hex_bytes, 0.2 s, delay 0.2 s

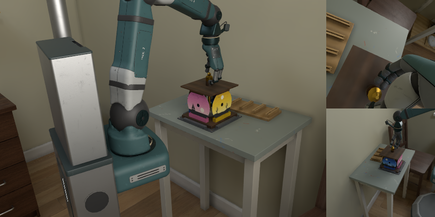R 163 376 1189, -21 80 56, 27 60 -75, 37, tips 15 21 125, 24 74 126, 7 72 125. Base. Camera 565, -2 39 92, 100 6 0

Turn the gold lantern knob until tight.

8207FB805803548444A15800800800800800800800800800800800800
